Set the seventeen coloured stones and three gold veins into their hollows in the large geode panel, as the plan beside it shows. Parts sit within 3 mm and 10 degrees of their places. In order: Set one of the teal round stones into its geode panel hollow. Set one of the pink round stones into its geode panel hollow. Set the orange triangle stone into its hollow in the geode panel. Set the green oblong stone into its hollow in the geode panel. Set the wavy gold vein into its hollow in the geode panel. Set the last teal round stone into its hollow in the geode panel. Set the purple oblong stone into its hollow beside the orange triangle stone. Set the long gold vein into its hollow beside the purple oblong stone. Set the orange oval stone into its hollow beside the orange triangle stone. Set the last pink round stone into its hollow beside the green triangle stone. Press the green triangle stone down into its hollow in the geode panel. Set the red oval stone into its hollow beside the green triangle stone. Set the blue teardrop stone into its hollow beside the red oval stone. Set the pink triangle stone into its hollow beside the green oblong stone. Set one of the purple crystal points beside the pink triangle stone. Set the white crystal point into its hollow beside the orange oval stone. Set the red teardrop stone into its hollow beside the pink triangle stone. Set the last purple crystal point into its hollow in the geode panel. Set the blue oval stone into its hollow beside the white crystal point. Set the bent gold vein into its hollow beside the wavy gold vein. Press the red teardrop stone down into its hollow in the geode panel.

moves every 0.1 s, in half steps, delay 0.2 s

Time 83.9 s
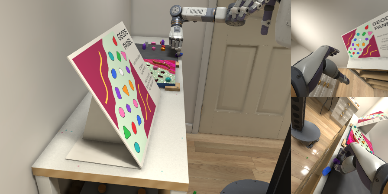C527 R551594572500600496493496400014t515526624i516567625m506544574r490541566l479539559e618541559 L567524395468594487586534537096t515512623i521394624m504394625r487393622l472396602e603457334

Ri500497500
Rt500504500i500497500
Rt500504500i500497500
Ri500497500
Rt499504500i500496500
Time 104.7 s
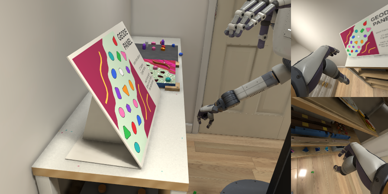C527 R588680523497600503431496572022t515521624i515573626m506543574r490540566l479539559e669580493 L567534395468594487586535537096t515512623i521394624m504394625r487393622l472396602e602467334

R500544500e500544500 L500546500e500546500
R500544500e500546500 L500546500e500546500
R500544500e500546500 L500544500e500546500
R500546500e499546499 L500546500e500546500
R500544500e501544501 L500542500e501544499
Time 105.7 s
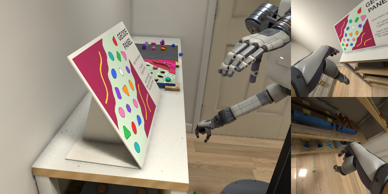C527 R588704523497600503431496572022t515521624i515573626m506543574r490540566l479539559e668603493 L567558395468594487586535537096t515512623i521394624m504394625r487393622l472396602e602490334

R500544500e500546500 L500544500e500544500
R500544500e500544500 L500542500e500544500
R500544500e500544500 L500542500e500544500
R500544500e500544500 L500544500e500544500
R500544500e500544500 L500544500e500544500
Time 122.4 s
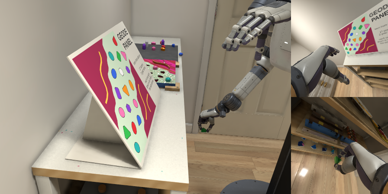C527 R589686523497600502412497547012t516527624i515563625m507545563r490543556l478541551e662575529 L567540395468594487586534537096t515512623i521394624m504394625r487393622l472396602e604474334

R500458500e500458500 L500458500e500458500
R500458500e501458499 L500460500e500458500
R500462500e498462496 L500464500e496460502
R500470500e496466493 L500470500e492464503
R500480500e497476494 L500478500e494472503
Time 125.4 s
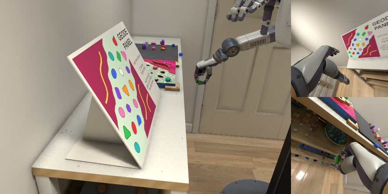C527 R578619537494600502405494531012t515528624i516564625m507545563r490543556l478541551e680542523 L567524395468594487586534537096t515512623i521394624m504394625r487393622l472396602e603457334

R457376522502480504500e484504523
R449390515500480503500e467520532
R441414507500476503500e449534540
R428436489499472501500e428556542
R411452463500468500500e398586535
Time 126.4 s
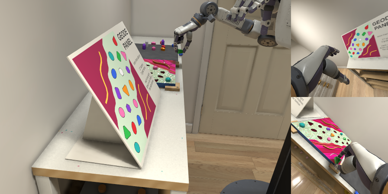C527 R547579531490599499401490488012t515528624i516564625m507545563r490543556l478541551e653559536 L567524396468594487586534537096t515512623i521394624m504394625r487393622l472396602e603457334

R433502390501466496500
R436506384500468497500
R442510381501468496500
R447514387501470496500
R453518392500472497500
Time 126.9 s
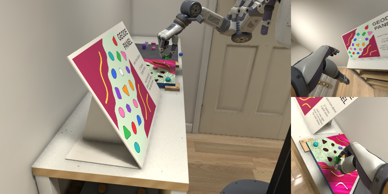C527 R529578504495600498409494459012t515528624i516564625m507545563r490543556l478541551e623558548 L567524396468594487586535537096t515512623i521394624m504394625r487393622l472396602e603457334

R461526408500478500500
R471542429499484501500
R483548451497490500500
R492536473497494500500
R497520489
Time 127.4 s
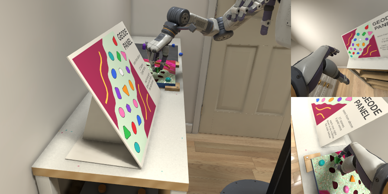C527 R517586479497600499420497440012t515528624i516564625m507545563r490543556l478541551e599556548 L567524395468594487586534537096t515512623i521394624m504394625r487393622l472396602e603457334

R498506496
R500502497499500501500
hold
hold
hold
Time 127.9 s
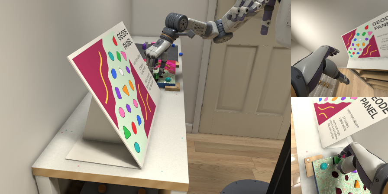C527 R517589477497600498421496438012t515528624i516564625m507545563r490543556l478541551e598559545 L567524395468594487586535537096t515512623i521394624m504394625r487393622l472396602e603457334

hold
R500502497501502501500
R501506496501504501500
R501508496501504501500
R500510497
R499510499
R500508500
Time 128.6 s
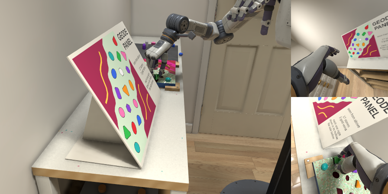C527 R517590476496600499420496440012t515528624i516564625m507545563r490543556l478541551e598560545 L567524395468594487586534537096t515512623i521394624m504394625r487393622l472396602e603457334

R500504500
hold
R499500499
hold
R499502501
R500502503
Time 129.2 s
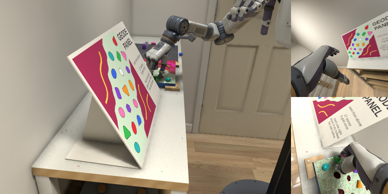C527 R517592476496600499420496440012t515528624i516564625m507545563r490543556l478541551e598560544 L567524395468594487586534537096t515512623i521394624m504394625r487393622l472396602e603457334

R503500503
R504500501
R503500497
R498500496
R497500497
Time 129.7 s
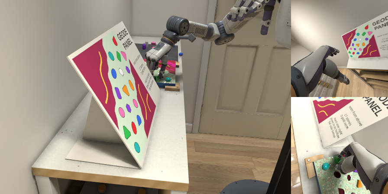C527 R517592476496600499420496440012t515528624i516564625m507545563r490543556l478541551e599560544 L567524395468594487586534537096t515512623i521394624m504394625r487393622l472396602e603457334

hold
hold
R500500503
hold
hold
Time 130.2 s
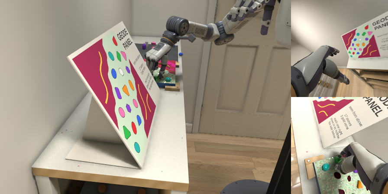C527 R517592476496600499420496440012t515528624i516564625m507545563r490543556l478541551e599560544 L567524395468594487586534537096t515512623i521394624m504394625r487393622l472396602e603457334

hold
Rt501506499i501495499
Rt499500500i500499500
Rt500498500i500502500
R500498500t500496500i500504500
R500490500t500495500i500507500m500499503r500499502l500499502
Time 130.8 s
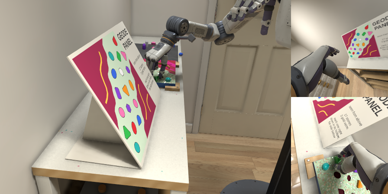C527 R517592476496600499420496440013t515527624i516565626m507545563r490543556l478541551e599560544 L567524395468594487586535537096t515512623i521394624m504394625r487393622l472396602e603457334

R500480500m500499506r500498506l501497503
R502464504t500499500r500499504l500498505
R503454514t500502500i499498499m499500509r500499508l501499507e492484512
R505462544501498499500t501507499i500493498m499500506r500500505l500500505e515478522
R509480578t500501500i500499500m500500505r500499505e543476530
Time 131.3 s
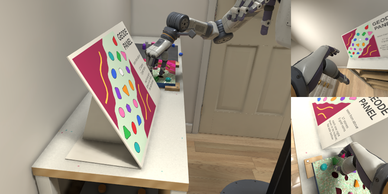C527 R517587477496600499420496440021t515522624i516572626m507544568r490541560l478539555e598559545 L567524395468594487586534537096t515512623i521394624m504394625r487393622l472396602e603457334

R514494613500496500500t500503500i500497500m500500501r500500501e572474532
R518500635500496500500t500506499i500494499m500500498r500500498l501501498e583480526
R519500648500496500500t500499500i500501500m500500501r500500501l501500501e581484516
R521500649500496500500t500498501i500502501m500500501r500500501e567490508
R520500651501496499500t500496501
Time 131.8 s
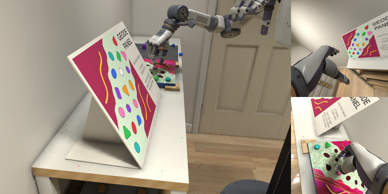C527 R520583501496600499422496438010t515529624i515565624m506543573r490540565l479539558e609554551 L567524396468594487586535537096t515512623i521394624m504394625r487393622l472396602e603457334

R518502649501496499500
R518500649501496499500
R520500651500494500500
R518500649
R518502649501496499500
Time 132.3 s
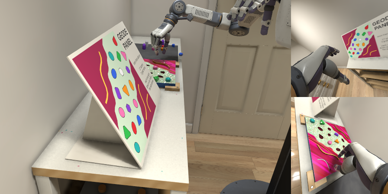C527 R525583538496600498424496435016t515525625i515569626m506543574r490540566l479539560e622551553 L567524395468594487586534537096t515512623i521394624m504394625r487393622l472396602e603457334

R518500649501496499500
R518500649501494499500
R518500649501494499500
R518502644501496499500
R515504621501496499500
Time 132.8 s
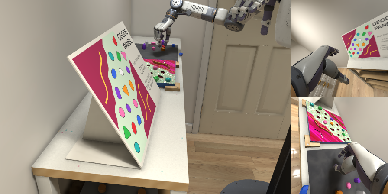C527 R529583576496600497427495432016t515525625i515569626m506543574r490540566l479539560e617546557 L567524395468594487586535537096t515512623i521394624m504394625r487393622l472396602e603457334

R511508596
R506520558503498497500
R504530528
R500530508
R500520503
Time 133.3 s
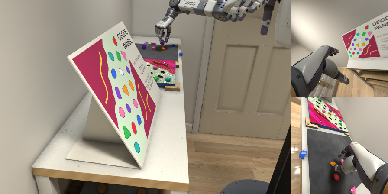C527 R532586600497600496429495430016t515525625i515569626m506543574r490540566l479539560e601534560 L567524395468594487586535537096t515512623i521394624m504394625r487393622l472396602e603457334

R499510501
hold
hold
hold
hold
R500500500500502500500
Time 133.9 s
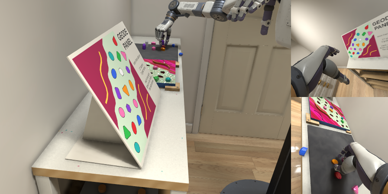C527 R532589601497600497429496430016t515525625i515569626m506543574r490540566l479539560e599535560 L567524395468594487586535537096t515512623i521394624m504394625r487393622l472396602e603457334

R500502500500506500500
R497508500500512500500
R497512500500518500500e524510501
R497516500500516500500
R500520500500510500500
R499518501
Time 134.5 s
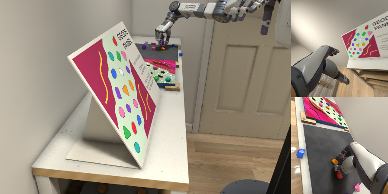C527 R532591601497600498424497436016t515525625i515569626m506543574r490540566l479539560e602536560 L567524395468594487586534537096t515512623i521394624m504394625r487393622l472396602e603457334

R500516500500502500500
R500510500
R500506500t500506500i500493500
hold
Rt500506500i500493500
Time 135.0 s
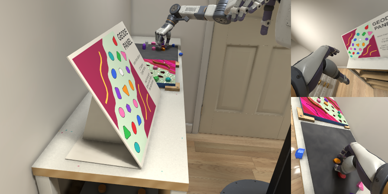C527 R532595601498600498421497439016t515525625i515569626m506543574r490540566l479539560e603538559 L567524395468594487586534537096t515512623i521394624m504394625r487393622l472396602e603457334

Rt500505500i501493500
Rt500502500i500497500
Rt500504499i501494498r500500499l500500499
Rt500509497i501490496m500500497r500500497l500500498
Rt501512496i502487495l500500497
